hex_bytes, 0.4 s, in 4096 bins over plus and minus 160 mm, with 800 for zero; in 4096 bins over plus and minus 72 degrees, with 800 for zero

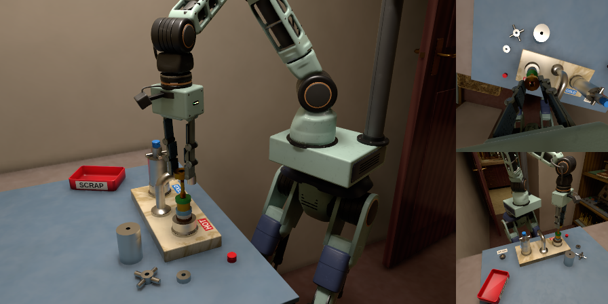R -105 371 805, 0 100 0, -83 0 55, 33. Base. Camera 581, 0 39 92, 100 0 0

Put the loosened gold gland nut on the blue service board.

92359675C7FF7FD994FFF800800800
